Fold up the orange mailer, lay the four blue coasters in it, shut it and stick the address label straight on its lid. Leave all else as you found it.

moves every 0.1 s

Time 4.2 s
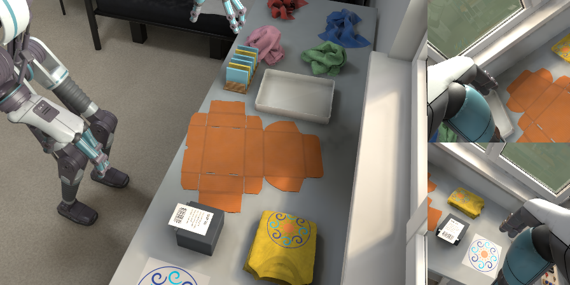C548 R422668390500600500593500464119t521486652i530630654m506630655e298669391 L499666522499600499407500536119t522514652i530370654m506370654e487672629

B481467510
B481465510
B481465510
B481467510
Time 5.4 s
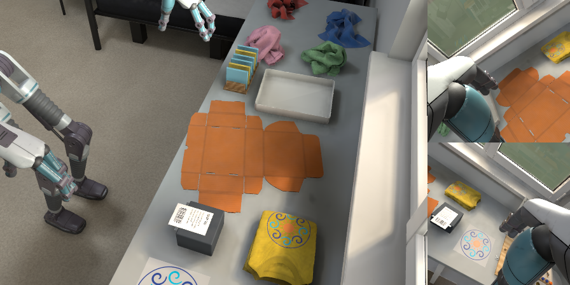C548 R408668375500600500595500469119t521486652i530630654m506630655e284670369 L478666511500600499405500531119t522514652i530370654m506370654e458672617

hold
hold
Lt501500500i500499500
Lt525485503i501492497m500495500
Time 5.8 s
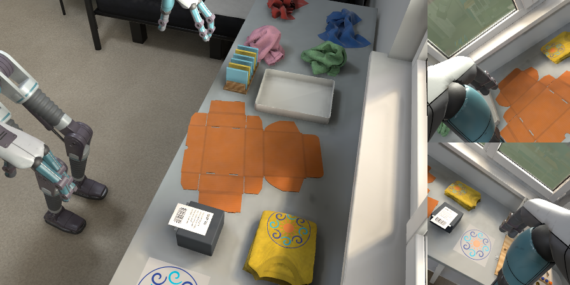C548 R407668375501600500595499469119t521486652i530630654m506630655e284669369 L477666511500600499405500531119t523513652i530370654m506370654e458672617

Lt562449494i504473486m500483497
Lt573413472i506462476m500458485
Lt543392448i506464473m500457481
Lt496406446i504479482m501463478
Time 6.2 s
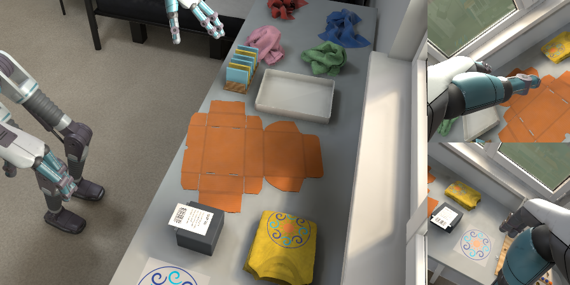C548 R407668375500600500595499469119t521486652i530630654m506630655e284669369 L478666511500600499405500531065t603414616i536331630m506326639e458672617

Lt475442466m501481485
Lt477475486i501496495m500489490
Lt487491496i501496495
Lt493496499
